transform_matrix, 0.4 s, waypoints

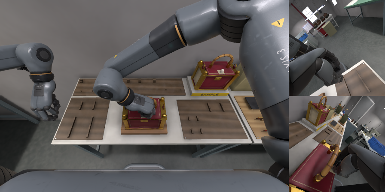R 357 0 945, 1 -1 -100, -9 -100 0, 1, tips 16 37 123, 24 53 125, 6 56 125, -13 40 65. L 350 370 971, 0 1 -100, 100 1 0, 32, tips 17 -23 123, 26 -71 125, 6 -71 125, -13 -41 66. Base. Head 0 55. Camera 119 0 1405, 58 0 -82, 0 -100 0
right matrix: 0.996 -0.090 0.013 0.357 -0.090 -0.996 -0.005 0.000 0.014 0.004 -1.000 0.945; gripper: 0.001; thumb: 0.016 0.037 0.123; index: 0.024 0.053 0.125; middle: 0.006 0.056 0.125; ring: -0.013 0.040 0.065
left matrix: -0.011 1.000 0.005 0.350 1.000 0.011 0.005 0.370 0.005 0.005 -1.000 0.971; gripper: 0.032; thumb: 0.017 -0.023 0.123; index: 0.026 -0.071 0.125; middle: 0.006 -0.071 0.125; ring: -0.013 -0.041 0.066
base: 0.000 0.000 0.000
head: -0.001 0.960

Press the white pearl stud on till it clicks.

right matrix: 0.996 -0.086 0.004 0.357 -0.086 -0.996 -0.001 0.000 0.005 0.001 -1.000 0.946; gripper: 0.000; thumb: 0.018 0.043 0.122; index: 0.024 0.049 0.124; middle: 0.006 0.053 0.124
left matrix: -0.011 1.000 0.002 0.352 1.000 0.011 0.005 0.370 0.005 0.002 -1.000 0.971; gripper: 0.031
head: 0.001 0.960
